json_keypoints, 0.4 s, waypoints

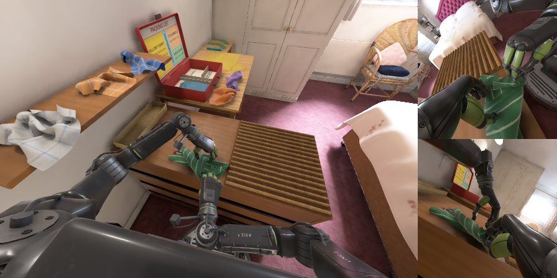R 338 85 729, 61 21 -76, 78 -4 62, 0, tips 15 47 121, 21 58 126, 4 54 124, -13 51 122, -27 53 109. L 439 112 741, -9 6 -99, -3 100 6, 44, tips 15 -17 125, 21 -77 125, 4 -77 125, -12 -77 121, -28 -79 109. Base. Head 12 50. Camera 97 17 1310, 63 13 -77, 21 -98 0
{"right": {"points": [264.5, 59.6, 819.8, 330.3, 85.3, 722.3, 345.9, 84.6, 734.7], "thumb": [15.1, 46.8, 121.0], "index": [21.4, 57.9, 125.8], "middle": [3.8, 53.6, 123.7], "ring": [-12.5, 50.9, 122.0], "little": [-27.0, 53.0, 109.4]}, "left": {"points": [449.1, 104.7, 860.7, 437.9, 143.9, 743.3, 439.9, 79.5, 739.3], "thumb": [14.6, -17.2, 124.7], "index": [20.8, -76.8, 125.3], "middle": [3.9, -76.5, 125.3], "ring": [-12.3, -77.2, 121.3], "little": [-27.9, -79.2, 109.2]}, "base": [0.0, 0.0, 0.000], "head": [0.208, 0.872]}

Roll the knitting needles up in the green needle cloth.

{"right": {"points": [264.5, 59.3, 819.9, 330.3, 85.1, 722.3, 346.0, 84.4, 734.8], "thumb": [18.1, 63.8, 112.5], "index": [20.0, 41.1, 118.8], "middle": [4.4, 50.8, 122.0], "ring": [-12.5, 50.8, 122.0], "little": [-27.1, 52.9, 109.4]}, "left": {"points": [448.6, 103.5, 850.7, 437.9, 143.9, 733.7, 440.0, 79.6, 729.1], "thumb": [14.8, -16.9, 124.7], "index": [20.8, -76.9, 125.3], "middle": [4.0, -76.4, 125.2], "ring": [-12.2, -77.4, 121.3], "little": [-27.9, -79.4, 109.2]}, "head": [0.206, 0.872]}
